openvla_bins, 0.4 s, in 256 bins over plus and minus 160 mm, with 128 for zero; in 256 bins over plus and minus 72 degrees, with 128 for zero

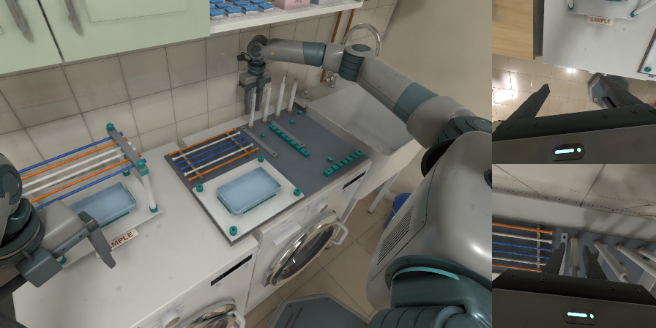R 26 -232 1138, -7 71 70, 79 -38 47, 44. L -285 209 433, -7 71 70, 57 -54 61, 128. Base. Camera 736, 7 -71 -70

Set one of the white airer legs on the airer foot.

128 128 128 128 128 128 28 128 128 128 128 128 128 255 128 128 128
